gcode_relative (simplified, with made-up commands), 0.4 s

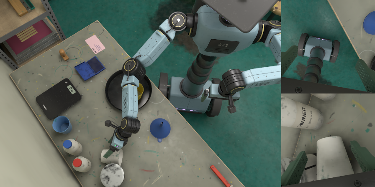R 656 -512 90, 45 -50 -74, -84 3 -53, 83. L 420 -40 303, 0 0 -100, 0 -100 0, 110. Camera 811 -337 1298, -36 -4 -93, -12 99 0

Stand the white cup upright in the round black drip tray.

T1 G91 G1 X15.0 Y0.4 Z-23.1
